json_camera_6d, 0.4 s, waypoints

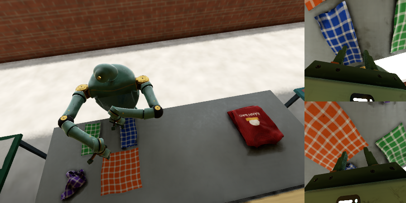R -334 383 1036, -5 60 80, -94 -29 16, 50. L -262 198 1175, -3 60 80, -94 -28 17, 50. Base. Camera 1955, -4 -62 -78
{"right": {"position": [-0.334, 0.383, 1.036], "rotation": [-0.324, 0.743, -0.585, -0.945, -0.289, 0.156], "gripper": 0.050}, "left": {"position": [-0.262, 0.198, 1.175], "rotation": [-0.331, 0.747, -0.576, -0.943, -0.284, 0.174], "gripper": 0.050}, "base": [0.000, 0.000, 0.000]}

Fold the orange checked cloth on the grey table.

{"right": {"position": [-0.333, 0.398, 1.054], "rotation": [-0.323, 0.746, -0.582, -0.945, -0.289, 0.153], "gripper": 0.050}, "left": {"position": [-0.260, 0.213, 1.192], "rotation": [-0.331, 0.747, -0.577, -0.943, -0.289, 0.166], "gripper": 0.050}, "base": [0.000, 0.000, 0.000]}
